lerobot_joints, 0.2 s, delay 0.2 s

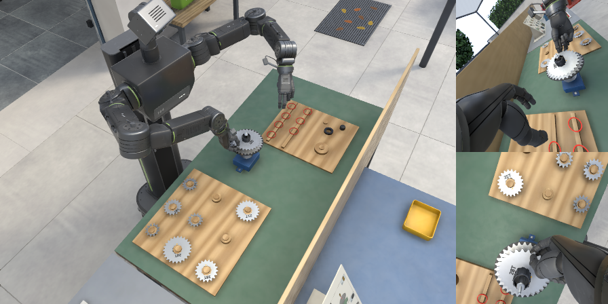R joints 113 24 -112 115 -83 49 13, 440 62 168, 23 83 -50, -9 -49 -86, 0, tips 18 57 92, 20 69 105, 3 69 106, -8 27 57, -17 28 51. L joints 109 82 -99 115 107 -62 -17, 453 297 212, 0 0 -100, -66 75 0, 49, tips 13 -9 104, 20 -70 105, 5 -70 105, -8 -33 55, -18 -33 50. Torso joints 717. Base. Camera 1067 -626 1259, -45 44 -78, 74 67 -4
{"right_j1.pos": 112.7, "right_j2.pos": 23.8, "right_j3.pos": -111.6, "right_j4.pos": 115.5, "right_j5.pos": -83.2, "right_j6.pos": 48.7, "right_j7.pos": 13.0, "right_grip.pos": 0, "right_thumb_x.pos": 17.8, "right_thumb_y.pos": 56.6, "right_thumb_z.pos": 91.9, "right_index_x.pos": 19.5, "right_index_y.pos": 69.0, "right_index_z.pos": 105.0, "right_middle_x.pos": 3.5, "right_middle_y.pos": 68.8, "right_middle_z.pos": 105.8, "right_ring_x.pos": -8.0, "right_ring_y.pos": 27.3, "right_ring_z.pos": 56.7, "right_little_x.pos": -16.8, "right_little_y.pos": 28.5, "right_little_z.pos": 51.5, "left_j1.pos": 109.0, "left_j2.pos": 82.1, "left_j3.pos": -98.9, "left_j4.pos": 115.0, "left_j5.pos": 106.9, "left_j6.pos": -62.0, "left_j7.pos": -17.1, "left_grip.pos": 60, "left_thumb_x.pos": 12.7, "left_thumb_y.pos": -8.7, "left_thumb_z.pos": 104.4, "left_index_x.pos": 20.1, "left_index_y.pos": -69.9, "left_index_z.pos": 105.3, "left_middle_x.pos": 5.1, "left_middle_y.pos": -70.2, "left_middle_z.pos": 105.1, "left_ring_x.pos": -7.9, "left_ring_y.pos": -33.4, "left_ring_z.pos": 55.2, "left_little_x.pos": -17.8, "left_little_y.pos": -32.9, "left_little_z.pos": 50.1, "t1.pos": 717.3, "forward.pos": 0.0, "left.pos": 0.0, "turn_left.pos": 0.0}

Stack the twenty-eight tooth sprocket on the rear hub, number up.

{"right_j1.pos": 112.6, "right_j2.pos": 23.7, "right_j3.pos": -111.6, "right_j4.pos": 115.4, "right_j5.pos": -83.1, "right_j6.pos": 48.8, "right_j7.pos": 12.9, "right_grip.pos": 1, "right_thumb_x.pos": 17.3, "right_thumb_y.pos": 56.0, "right_thumb_z.pos": 92.0, "right_index_x.pos": 19.6, "right_index_y.pos": 66.0, "right_index_z.pos": 106.1, "right_middle_x.pos": 2.5, "right_middle_y.pos": 71.1, "right_middle_z.pos": 106.9, "right_ring_x.pos": -7.8, "right_ring_y.pos": 27.0, "right_ring_z.pos": 57.4, "right_little_x.pos": -15.6, "right_little_y.pos": 28.4, "right_little_z.pos": 51.8, "left_j1.pos": 109.0, "left_j2.pos": 82.1, "left_j3.pos": -98.9, "left_j4.pos": 115.0, "left_j5.pos": 106.9, "left_j6.pos": -62.0, "left_j7.pos": -17.1, "left_grip.pos": 60, "left_thumb_x.pos": 12.7, "left_thumb_y.pos": -8.6, "left_thumb_z.pos": 104.4, "left_index_x.pos": 20.0, "left_index_y.pos": -70.0, "left_index_z.pos": 105.3, "left_middle_x.pos": 5.1, "left_middle_y.pos": -70.2, "left_middle_z.pos": 105.0, "left_ring_x.pos": -8.0, "left_ring_y.pos": -33.4, "left_ring_z.pos": 55.3, "left_little_x.pos": -17.4, "left_little_y.pos": -32.9, "left_little_z.pos": 49.8, "t1.pos": 717.3, "forward.pos": 0.0, "left.pos": 0.0, "turn_left.pos": 0.0}
